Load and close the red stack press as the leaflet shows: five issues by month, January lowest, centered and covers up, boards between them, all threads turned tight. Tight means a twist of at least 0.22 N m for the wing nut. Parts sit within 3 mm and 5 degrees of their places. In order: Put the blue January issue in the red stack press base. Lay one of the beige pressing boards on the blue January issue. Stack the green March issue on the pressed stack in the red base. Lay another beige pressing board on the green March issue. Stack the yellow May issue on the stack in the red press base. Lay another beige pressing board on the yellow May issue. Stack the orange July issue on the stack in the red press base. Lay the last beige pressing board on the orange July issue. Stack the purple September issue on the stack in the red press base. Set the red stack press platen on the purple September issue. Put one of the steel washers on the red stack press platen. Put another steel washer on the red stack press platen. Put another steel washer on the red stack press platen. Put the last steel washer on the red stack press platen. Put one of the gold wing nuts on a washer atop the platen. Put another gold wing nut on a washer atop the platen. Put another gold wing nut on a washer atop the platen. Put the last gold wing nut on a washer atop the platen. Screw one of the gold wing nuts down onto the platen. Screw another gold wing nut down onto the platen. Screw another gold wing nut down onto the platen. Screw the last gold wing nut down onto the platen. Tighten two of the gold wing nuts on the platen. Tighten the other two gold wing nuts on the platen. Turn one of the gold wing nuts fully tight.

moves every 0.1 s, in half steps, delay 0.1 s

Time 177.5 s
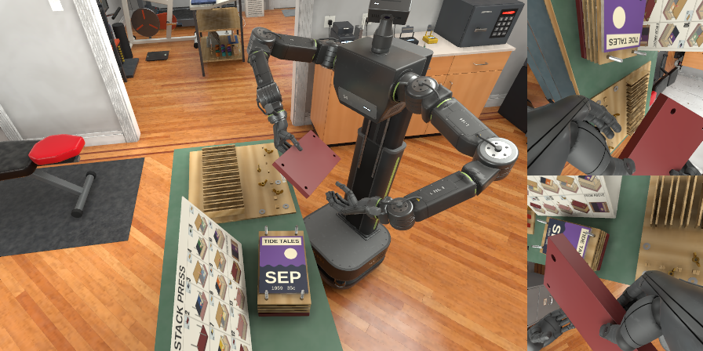C542 R526659454577530444456589487013t513527604i513553606m503551605r490548602l477547591e498610557 L553673423440469574546411500035t512485605i517437605m504437605r490437602l477435592e656640420

L502500506
Rt501529487i494482492 L502502513506498501500
L503506522513494501500
L504512536522488500500
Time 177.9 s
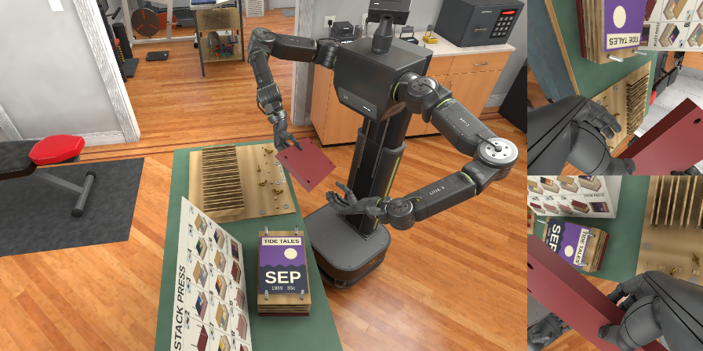C542 R526659454577530444456589487013t513525604i524550606m503551606r490550602l477548591e498610557 L553673424440468573546411499035t512485605i517437605m504437605r490437602l477435592e657640420

Rt503529487i498480492l501499500 L505518547526486500500
L504520554531484499500
L500516555529486500500
L490504550522488500500
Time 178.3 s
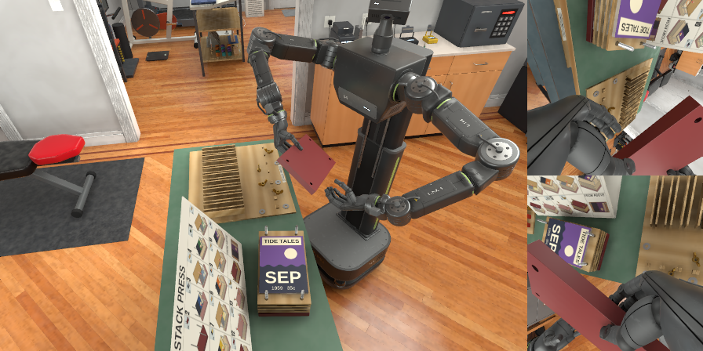C542 R526659454577530444456589487013t512525604i524550606m503552606r490551603l478548592e498610557 L553675430435458563546412490035t512485605i517437605m504437605r490437602l477435592e659641421

Rt505531486r500495498 L478492543513494501500t500497500i500502500m500502500r500503500l500502500
L469480540t501493499i500503500m500501500
Ri491482491 L464474536503500501500t500497500i500502500m500502500r500502500e477500491
L469476530t500495500i500505500m500505500r500505500l500505500
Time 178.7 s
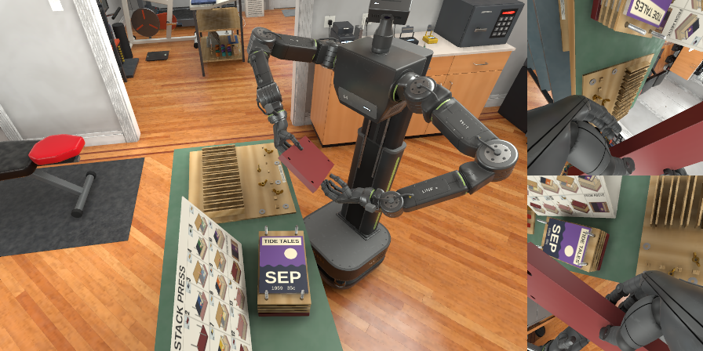C542 R526659454577530444456589487013t512525605i526549605m503551606r490551602l478549592e498610557 L550675437432452555547414483031t513482605i517439605m504438605r490439602l477437592e659642421

L478482521l500505500
L490490514t500496500i500505500m500505500r500505500l500505500
L495494508t500496500i500505500m500505500r500505500l500505500
R501496504499500498500t507529487r501497499l499500500 Lt500496500i500505500m500505500r500505500l500505500
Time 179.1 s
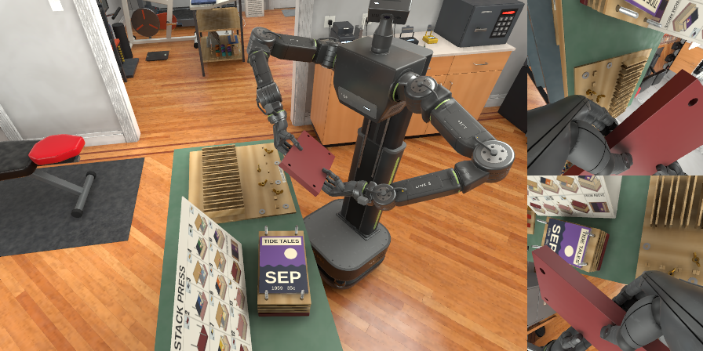C542 R526659454577530444456589486013t511526604i517552606m503552606r489550602l478547591e498610557 L545672441432452555547414483021t513477605i517444605m504443605r490443602l477441592e656642420

Lt500496500i500505500m500505500r499500500l500505500
Lt500501500i500505500m500505500r500499500l501500500
Lm499500500l500499500
Lt501486496i500505498m500502499r500502499l500501500
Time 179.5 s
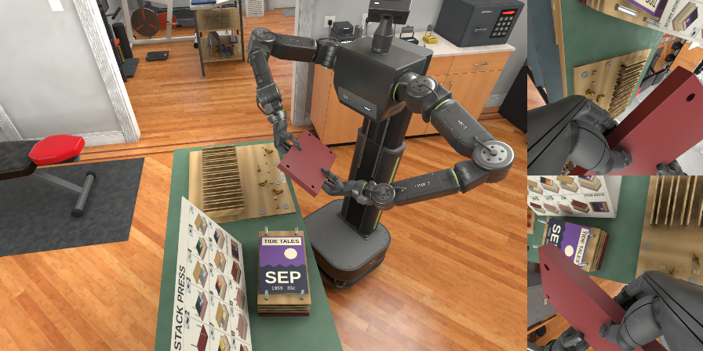C542 R526659454577529444456589486013t513526604i517553606m503552606r490549602l477547591e498611557 L545672441432452555547414483016t513476605i517448606m504447606r489445602l477446592e656642420

R502498503 Lt502473490i500509496m500505497r500503499
Lt504466485i499514494m501508496r500504499
Lt503470486i499516493m501509496l501503499
Li499517493r501504499
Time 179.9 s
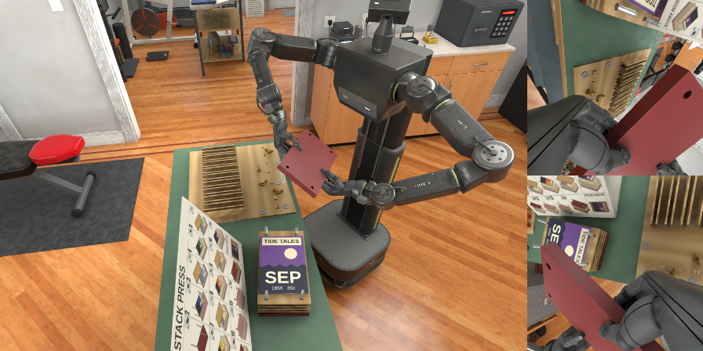C542 R526659454577529444456589486013t514527604i517553606m503551606r490549602l477547591e498611557 L545672441432452555547414483013t513473604i518448605m503447605r489446602l476446592e656642420

Rt503528487i500477490 Lm500510496
Rt501515495i500488496m500497499r500499500
Rt499500500i500499500m500499500r500501500 Lr500503499l500501500
Rt500499500i500501500m500501500l500501500
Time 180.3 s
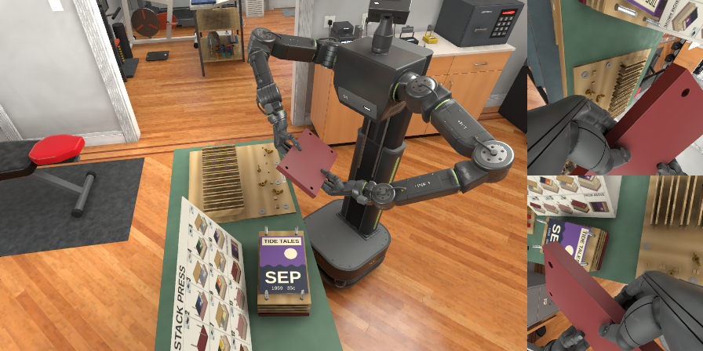C542 R526659454577529444456589487013t514527604i517553606m503551606r490548602l477547591e498611557 L545672441432452555547414483012t514473604i518448605m503448605r490447602l477447591e656642420

Rt500498500i500501500m500502500r500502500l500502500
Rt500498500i500501500m500502500r500503500l500503500
Rt500497500i500501500m500503500r500503500l500504500
Rt500493500i500506499m500508499r500508500l500510501
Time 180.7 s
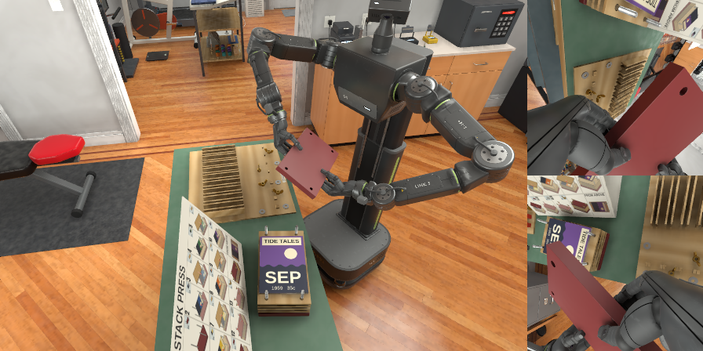C542 R526659454577529444456589486019t514524605i517557606m503554606r490551602l477549591e498611557 L545672441432452555547414483012t514472604i518448605m503447605r490447602l477447592e656642420

Rt499494500i501506499m501509499r500509500
Ri501505498m500506499l500509500
Rm500501500l500506500
Ri501499499m500498500
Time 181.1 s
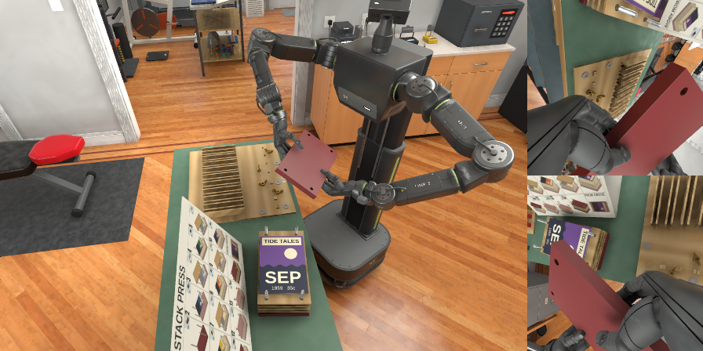C542 R526659454577529444457589486033t513518605i517564605m503563605r490559602l477559592e498611557 L545672441432452555547413483012t514473604i518448605m503448605r490447602l477447592e656642420

hold
Ri501497500 Lt501472487i499518492l500501500
Ri500497500
Ri500497500
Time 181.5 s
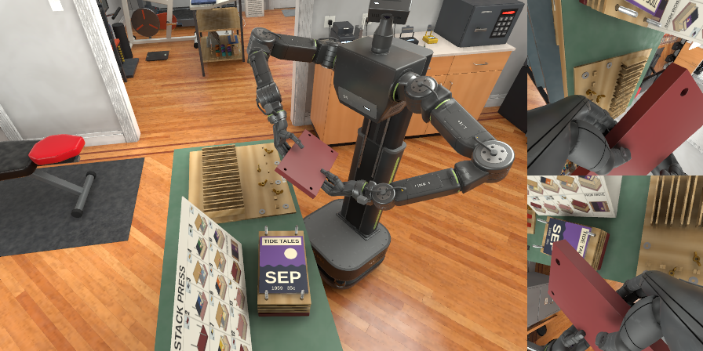C542 R526659454577529444457589486033t513517605i518564605m503561605r490561602l477563592e498611557 L545672441432452555547413483012t514473604i517448605m503448605r490447601l477447592e656642420

Ri500497500
R495498508i500497500 L502498503
R487494513i500496500 L504500502
R475490524499498503500 L506502491499498498500
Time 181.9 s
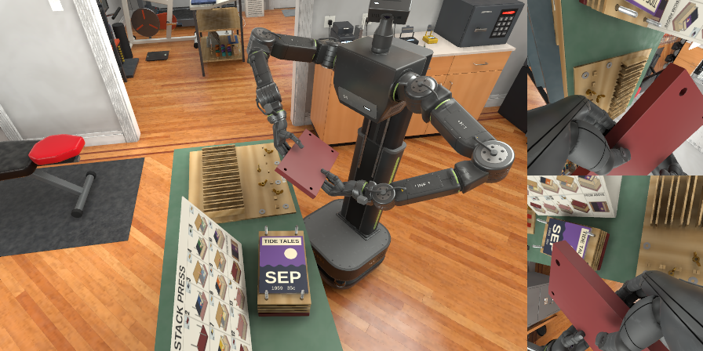C542 R526659454577529444457589486032t513517605i518562605m503561605r490561602l477563592e498611557 L545672441432452555547413483012t513473604i516448605m503448605r490447601l477448592e656642420

R459486536499496506500 L505506475499494496500
R444490553500488514500 L498508449499488491500
R430498572499478527500i499498500 L486506423498482487500
R419510591497468540500i499500500e489504567 L472504402496476483500
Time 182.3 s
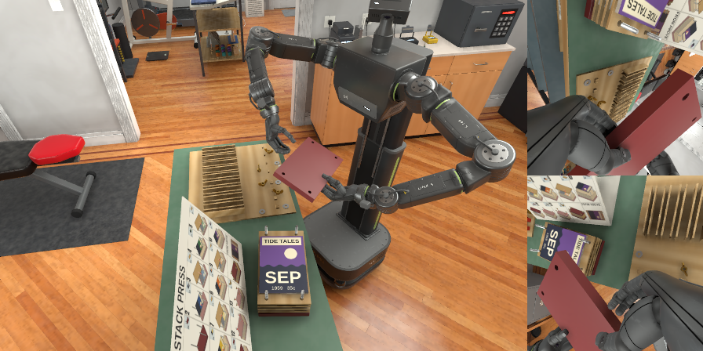C542 R518657461578533447452587484030t513517605i518559605m503561605r490561602l477563592e496611562 L546674435428455552545412486012t513473604i516448605m503448605r490448601l477448592e656642420

R411518606498458552500i500501500e491502575 L461502389496472479500
R406524616498450559500e495502580 L456500385495470477500
R407528621498448563500e499502582 L459502386495468477500
R408528622499446565500e502506587 L461504389496470479500
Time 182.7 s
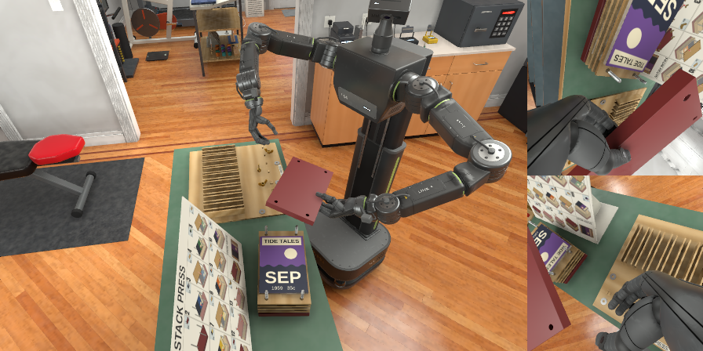C542 R503662479575556465435569469030t513517605i518560605m503561605r490561602l477563592e495612576 L538675415415467541535406495012t513473604i516449605m503448605r490448601l477448592e652641418

R409530624499446565500e506510589 L466508396495472482500
R409530624499446565500e510516592 L470512403496474483500
R409530624499446565500e515520593 L471516409496474483500
R412530625499446565500e520526592 L474516412496476483500
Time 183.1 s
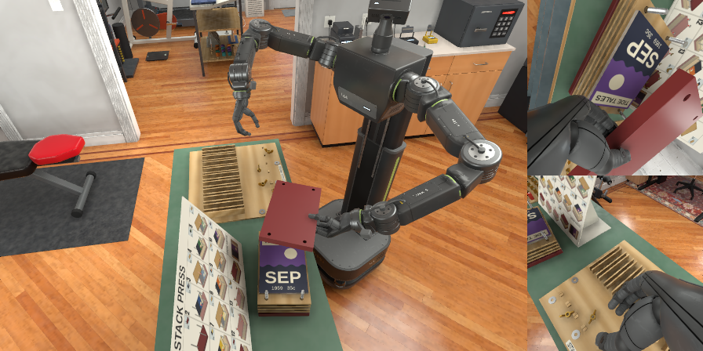C542 R486668500556581486427541446030t513517605i518560605m503561605r490561602l477563592e496613592 L532678396407478528524403502012t513473604i516449605m503448605r490448601l477448592e644639416

R412530625499446565500e525530593 L475516414497478485500
R413532623500448562500 L478514426497480488500
R417530618499450560500 L483510444498484489500
R429528604499458553500 L490504466498488494500
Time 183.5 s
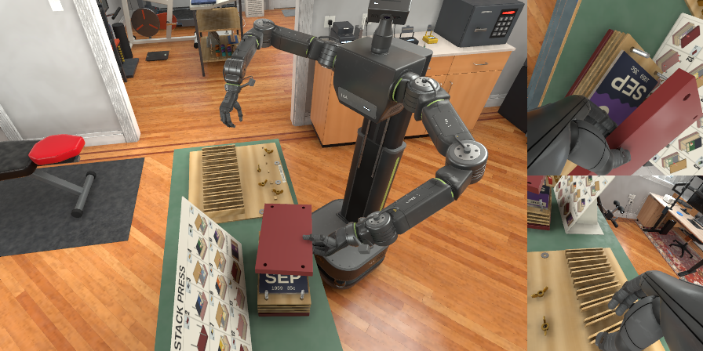C542 R470673522524597498437514424030t513517605i518560605m503561605r490561602l477563592e500618609 L528682382402487517514401506012t513473604i516449605m503448605r490448601l477448592e635638415

R447522580498468542500 L496500483
R467512552501478528500
R484506527
hold
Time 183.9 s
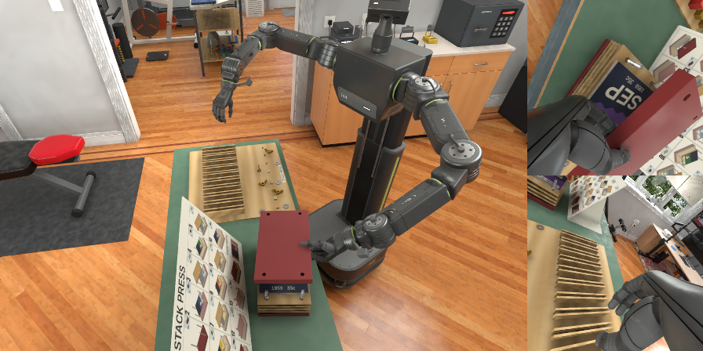C542 R460677535501600500450501413030t513517605i518560605m503561605r490561602l477563592e506624620 L526683378401490514511401507012t513473604i516449605m503448605r490448601l477448592e631638415

hold
Lt501471486i501517493m501508497r500501500l500501500
hold
hold
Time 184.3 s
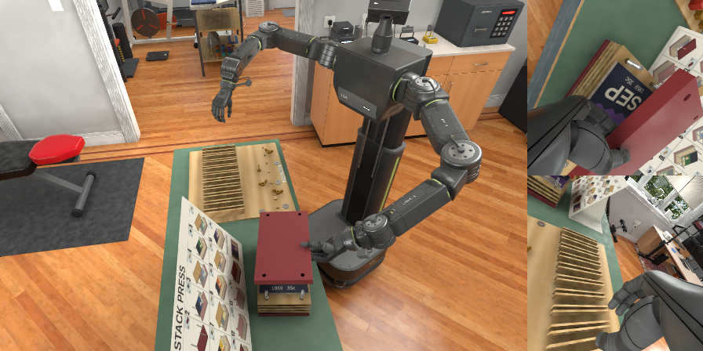C542 R459677535500600501451501413030t513517605i518560605m503561605r490561602l477563592e506624621 L526683378401490513511401507012t512473604i517449605m503448605r490447602l477449592e631638415

hold
hold
R503498501 L504494502
hold
hold
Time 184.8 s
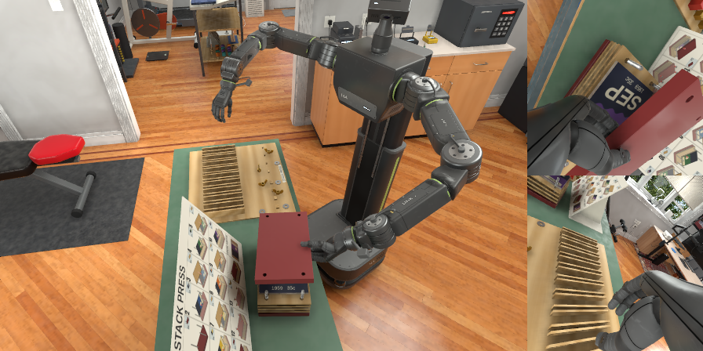C542 R460677535500600501451501413030t513517605i518560605m503561605r490561602l477563592e506624621 L526683378401490513511401507012t512473604i517449605m504448605r490447602l477448592e631638415

R504498502498500501500
hold
hold
L499504503503500501500
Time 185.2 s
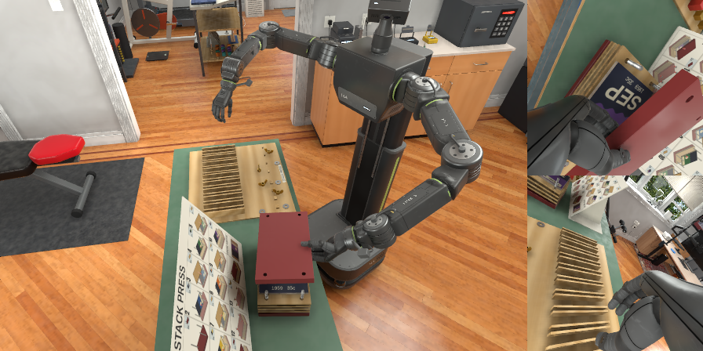C542 R460677535500600500451500413030t513517605i518560605m503561605r490561602l477563592e506624621 L527682378401490513511401507012t512473604i517449605m504448605r490447602l477448592e632638415

L499514503507498500500
L499528503514496500500
L499538503519494500500
L499538503517494501500
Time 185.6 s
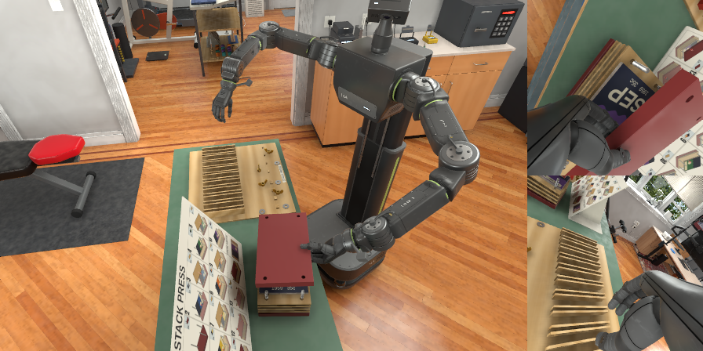C542 R460677535500600500451500413030t513517605i518560605m503561605r490561602l477563592e506624621 L526686378401490511510401502012t512473604i517449605m504448605r490447602l477448592e630639415

L501530504514496500500
L502516503
L502506503t503471487i500516494r500503499l500502500
hold
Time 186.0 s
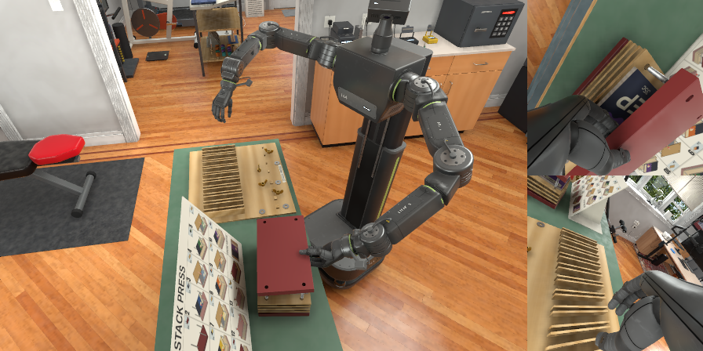C542 R460677535500600500451500413030t513517605i518560605m503561605r490561602l477563592e506624621 L526691378401490508510401495012t512473604i517449605m504448605r490447602l477448592e628643415

hold
hold
Li498515494l500503499
L502496503501502502500
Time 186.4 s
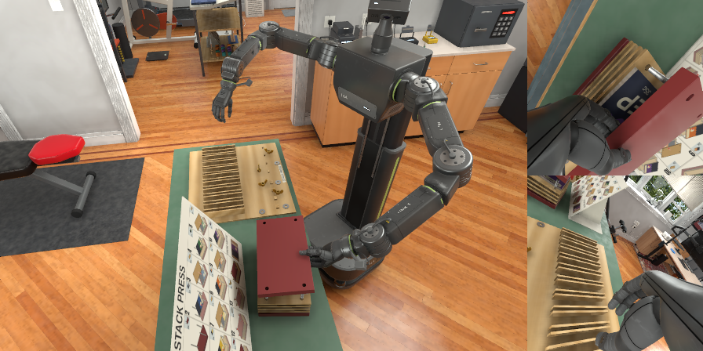C542 R460677535500600500451500413030t513517605i518560605m503561605r490561602l477563592e506624621 L526692378401490508510401495013t513474605i519449605m504448605r489447602l477449592e628643416

hold
L502496503502504503500
hold
hold
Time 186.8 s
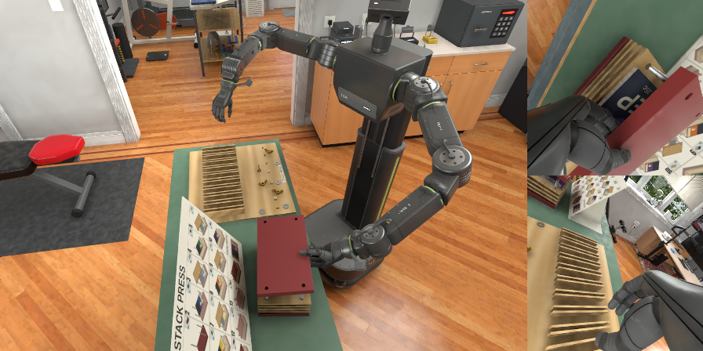C542 R460677535500600500451500413030t513517605i518560605m503561605r490561602l477563592e506624621 L526691378401490510510401494013t513474605i519449605m504448605r489447602l477450591e628643416

L502496503499500503500
hold
hold
hold
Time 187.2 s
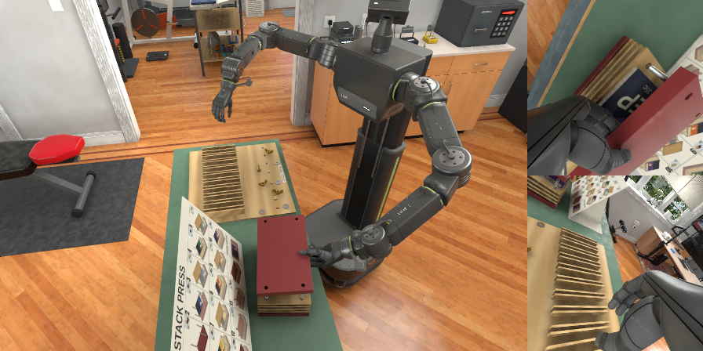C542 R460677535500600500451500413030t513517605i518560605m503561605r490561602l477563592e506624621 L526692378401489510510401494013t513474605i519449605m504448605r489447602l477450591e628643416

L501496502t502470486i498516494l502502500
L501498502499500503500
L501498502498500504500
L501500502496500505500
L503504501
L504508502
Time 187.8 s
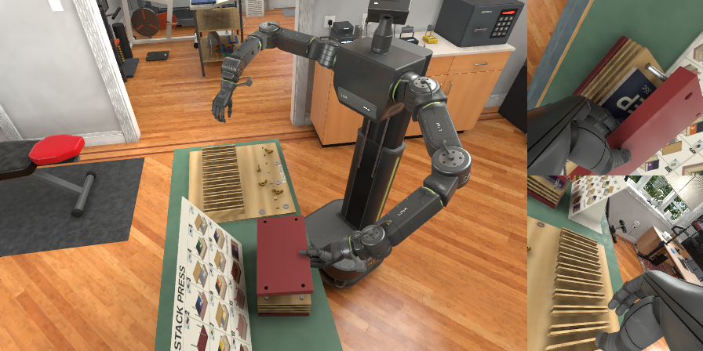C542 R460677535500600500451500413030t513517605i518560605m503561605r490561602l477563592e506624621 L526692378401488510512401495013t513474605i519449605m504448605r489447602l478450592e628644416

L502510503
L502508503
hold
hold
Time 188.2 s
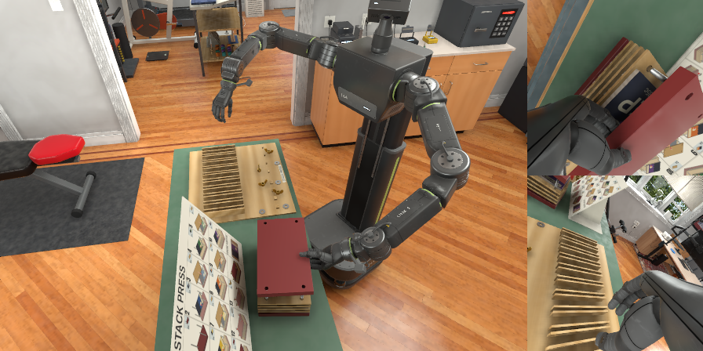C542 R460677535500600500451500413030t513517605i518560605m503561605r490561602l477563592e506624621 L526694378401487510512401496012t513474605i519449605m504448605r489447602l478450592e627646416

Lm500507498l500502499
hold
hold
L501494502
L499492503
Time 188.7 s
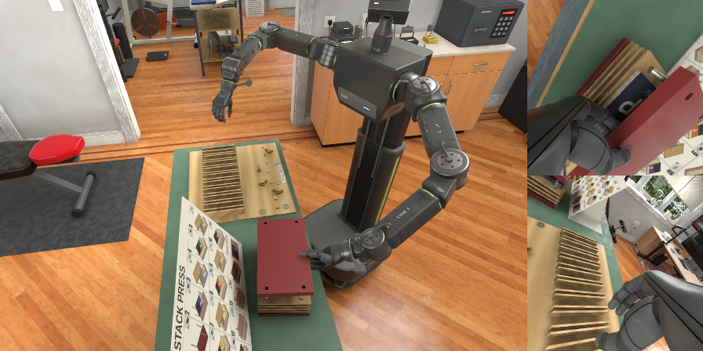C542 R460677535500600500451500413030t513517605i518560605m503561605r490561602l477563592e506624621 L526694378401487510512401496013t513474605i519449605m504448605r489447602l477449592e627646416

L501486504502502499500
L501484504503502498500
L502482503
L502484503502500499500
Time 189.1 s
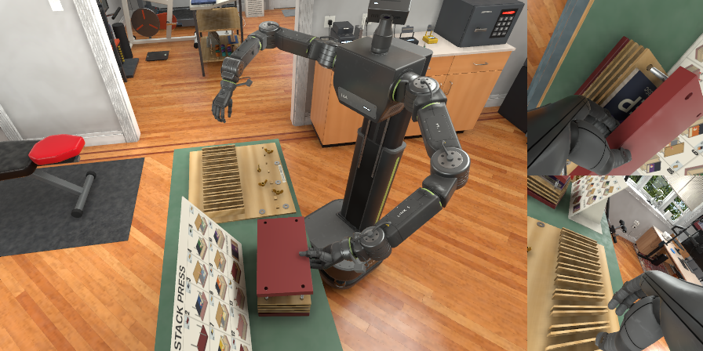C542 R460677535500600500451500413030t513517605i518560605m503561605r490561602l477563592e506624621 L526693378401488511511401495013t513474605i519449605m504448605r489447602l477450592e627645416

hold
hold
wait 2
L501496502
L501496502499500503500
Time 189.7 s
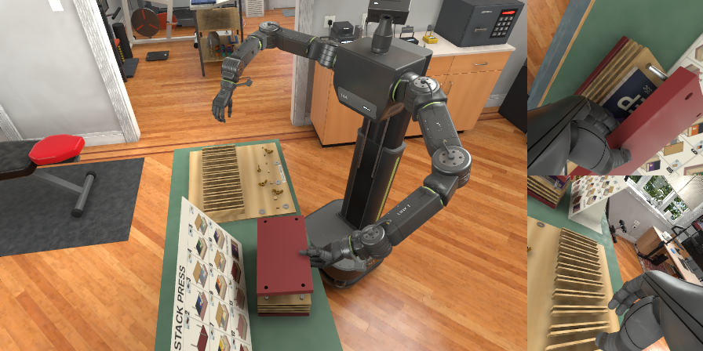C542 R460677535500600500451500413030t513517605i518560605m503561605r490561602l477563592e506624621 L526692378401489511510401494013t513474605i519449605m504448605r489447602l477450592e628644416

L501500502498502504500
L501504502
L502508503
L504508502
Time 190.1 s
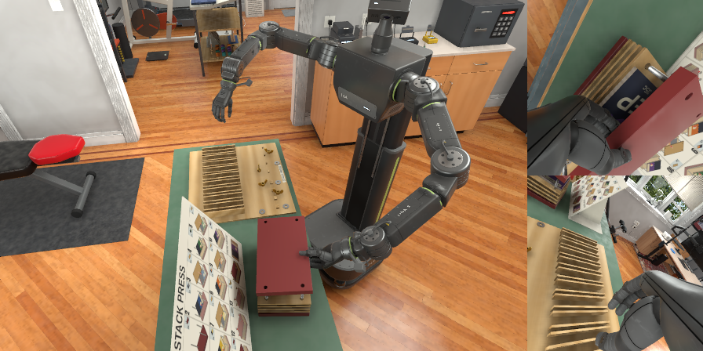C542 R460677535500600500451500413030t513517605i518560605m503561605r490561602l477563592e506624621 L526692378401489512511401495013t513474605i519449605m504448605r489447602l477450592e627644416

hold
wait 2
Ri500501501
Rt499498500i499505501m500497498
Rt500489501i498514502m500486489r500490496l500497499
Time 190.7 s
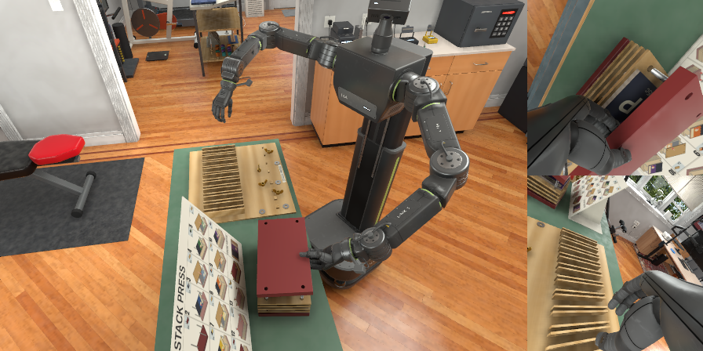C542 R460677535500600500451500413031t513517605i518561605m503561605r490561602l477563592e506624621 L526694378401489512511401495013t513474605i519449605m504448605r489447602l477450592e627645416

Rt499479500i496520500m501479476r501476480l504479491
Rt500476499i496523498m502480463r502473463l505470474
Rt500481498i497516497m502489472r502485464l504476462 Li498517493
Rm501499484r501496474l501491470
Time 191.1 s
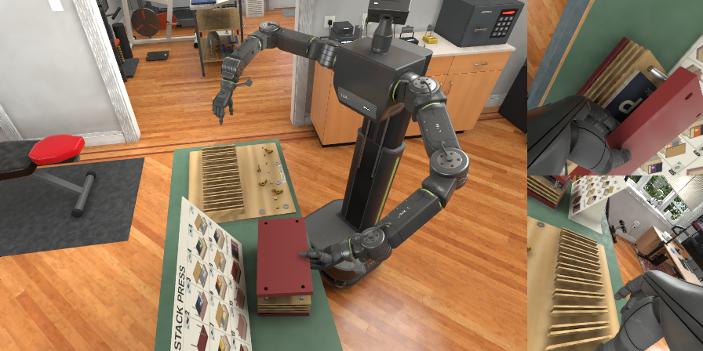C542 R460677535500600500451500413052t512496605i514584605m505537574r492534574l481536576e506624621 L526694378401489512511401495013t513474605i519449605m504448605r489447602l477450592e627645416

Rm500500493l500500483
Rr500500494
Rt500505501i500497501l501500497 Lt502473488i497515494
Ri499495501r500500499 L499496503498500504500t501477490i497513495m500505498
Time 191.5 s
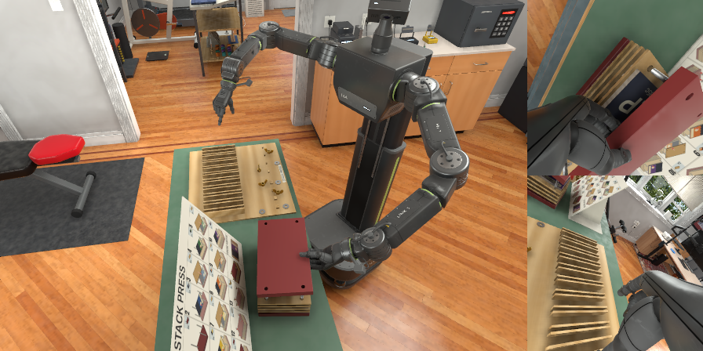C542 R460677535500600500451500413061t512490603i513589604m505537563r492534556l482533551e506624621 L526694378401489512511401495013t513474605i520449605m504448605r489447602l478450592e627645416

Rt500507501i499493501 Lt501483494i498510497m500504499r500501500l500501500
Rt500508497i499490495 Lt500494499i500504499m500501500
Rt500511491i500487487 L502496503499500498500t500501500i502500500m500499500r500499500l500499500
Rt500512487i501488487 L501494504498500487500t500501500i502499500m500499500r500499500l500498500
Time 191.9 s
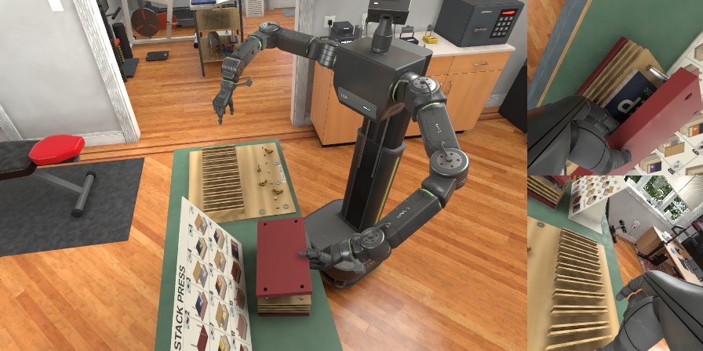C542 R460677535500600500451500413045t512500603i512578603m505537563r492534555l482533550e506624621 L526694378401488512512401496015t513475605i519448605m504447605r489447602l477450592e627646416

Rt500509489i501491491 L498492504496500472500t500501500i501499500m500499500r500498500l500497500e477452494
Rt501510493i501490497 L495490503494498461500t500502500i500499500m500498500r500497500l500497500e461432492
Rt501506499i500501500 L494490502493498452500t500506499i500496499m500495499r500495500l500493500e450424497
R499500503t500506498i501494498m500500499r500500499l500500499 L494492502492498448500t500509499i500491499m500491499r500489500l500491500
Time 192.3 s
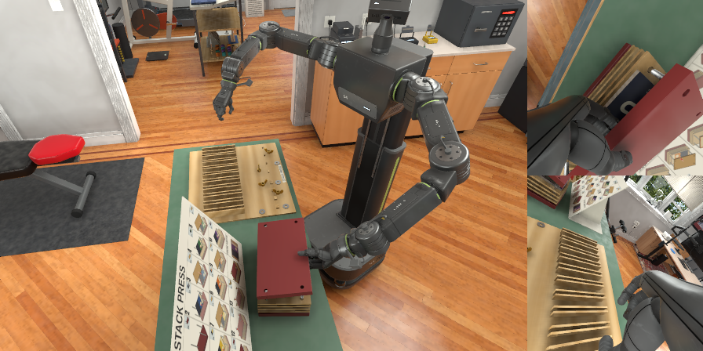C542 R460677535500600500451500413025t513513591i513564592m505537563r492534555l482533550e506625621 L526694378401504512496400499020t513477605i520444606m504444606r489444602l477447592e625639415

Rt500501500i500497500m500500499r500501500l500500499 L496494501492498443500i499490499m500490499r500491500l500492500
Rt500502499m500499500r500501500l500499500 L497500499492498443500t499504500i498492499m500491499l500492500e431460512
Rt500501500m500500501r500500501l500500501 L498504501491498446500i497497500m500497500r500499500l500494499
Rt500501500i500498500 L506508501492498455500i498502501m500503501r500502500e446492512
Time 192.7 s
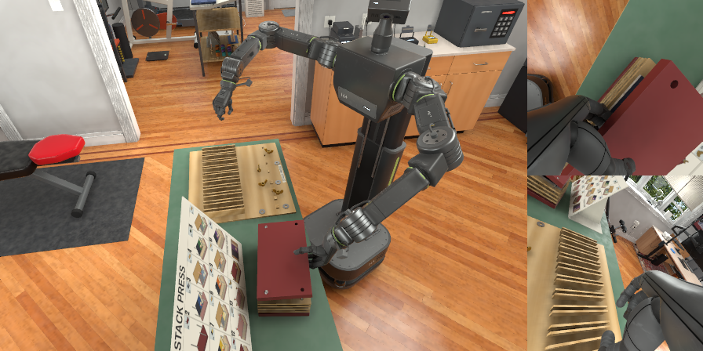C542 R460678535500600500451500413020t513516590i514561592m505536562r492534555l482533550e506624621 L525695378407536511465407503039t513485604i519434605m504433604r489434602l477434592e615628416

Rt500506498i501492497m500500498r500500498l500501499 L513508501493498464500i499504501l500499500e462502508
Rt500501500i500500499m500500499r499500500l500500499 L521510503497498478500e489510502
Ri500502500m500500501 L525512502l500502501e505512497
Rm500500501r500500501l500500501 L530510502l500503500e523510495
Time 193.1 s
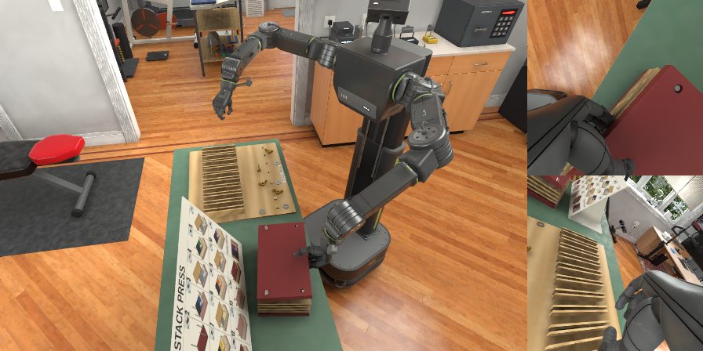C542 R460678535500600500451500413015t513519590i514557590m505536561r491534555l482533550e506625621 L527697378416553508447415506035t512485604i517436606m504436605r489436602l477431591e609627417

L534506501l500503500
L544496502
L552484502i500502499m499502499
L554464503i500501500m500501500
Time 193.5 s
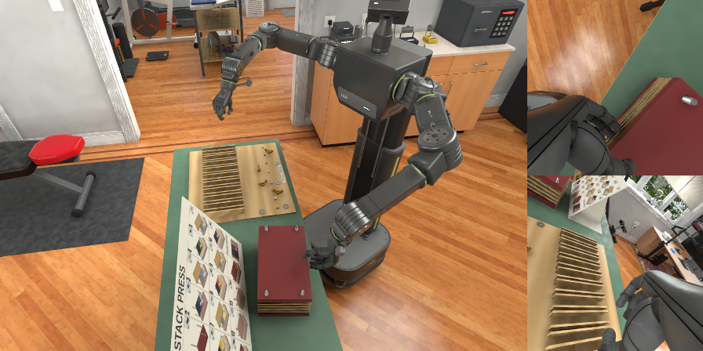C542 R460677535500600500451500413018t513518590i514560591m505536562r492534556l482533550e506624621 L533698378416553508447416506035t512485604i517437606m504437605r489437602l477434591e615628416

L552442502
L544416502e558472498
L534402501e550474500
L525408502
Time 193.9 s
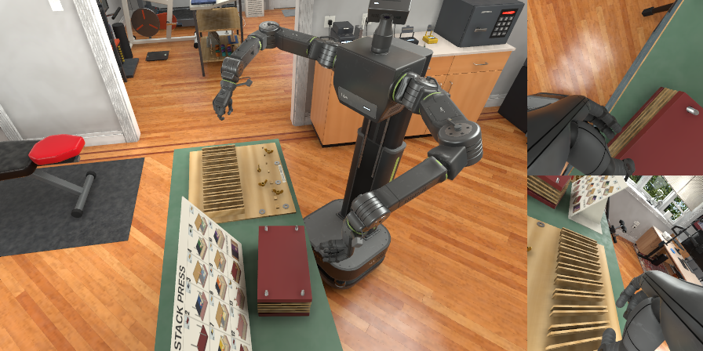C542 R460677535500600500451500413018t513518590i514560591m505536562r492534556l482533550e506624621 L541688378416553508447416506034t512484604i517438606m504437605r489437602l477435592e625623415

L518428502
L511458502
hold
hold
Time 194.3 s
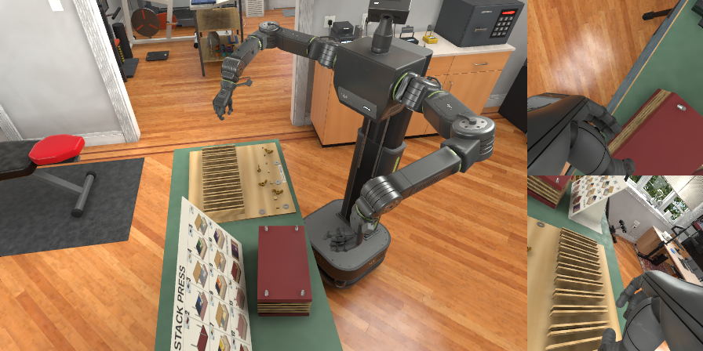C542 R460677535500600500451500413018t513518590i514560591m505536562r492534556l482533550e506624621 L544676378416554508447416506034t512484604i517438606m504437605r489437602l477435592e631619415

L501496502
hold
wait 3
L502502499
hold
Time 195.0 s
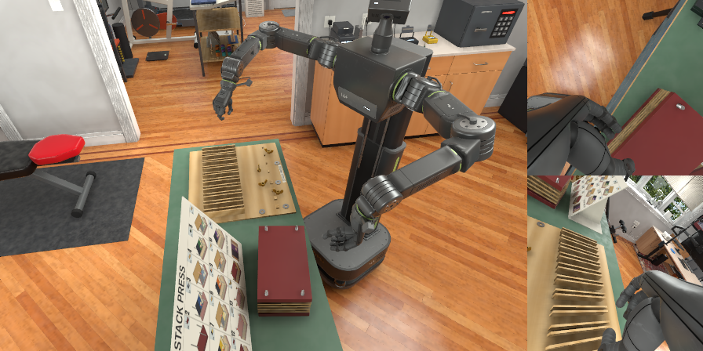C542 R460677535500600500451500413018t513518590i514560591m505536562r492534556l482533550e506624621 L544676378416554508447416506034t512484604i517438606m504437605r489437602l477435592e632619415

hold
hold
L502498503
L497496507502498503500
L483490514508494512500
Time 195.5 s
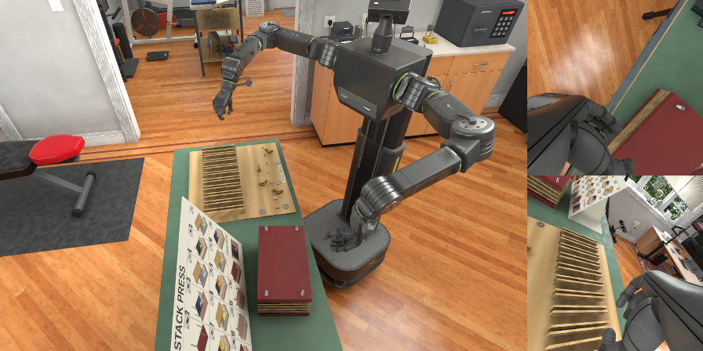C542 R460677535500600500451500413018t513518590i514560591m505536562r492534556l482533550e506624621 L544676378416553508447416506034t512484604i517438606m504437605r489437602l477435592e631619415

L461480525519486526500
L441466538532474541500e499506498
L425448546545462554500e506500501
L417426549560450566500e510502501
